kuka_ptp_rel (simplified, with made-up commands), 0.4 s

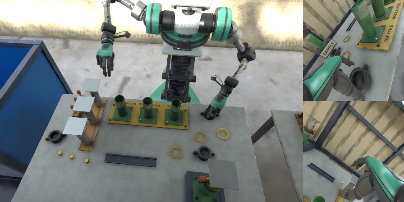R joints 48 121 -34 128 81 -20 37, 494 -371 390, 47 5 -88, 87 9 48, 79, tips 15 0 124, 24 93 125, 6 94 126, -10 40 66, -21 39 59. L joints 3 47 -8 123 48 -63 -5, 437 222 62, 0 0 -100, -83 55 0, 94, tips 15 9 124, 23 -98 127, 6 -102 125, -10 -40 66, -22 -39 60. Torso joints 209. Base. Camera 1138 -53 1074, -58 -9 -81, -14 99 -1

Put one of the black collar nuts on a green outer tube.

R: GRIP(78.0)
L: PTP_REL {A1 -0.83, A2 -1.47, A3 -1.99, A4 -3.25, A5 -1.94, A6 3.55, A7 -1.57}
L: GRIP(94.1)
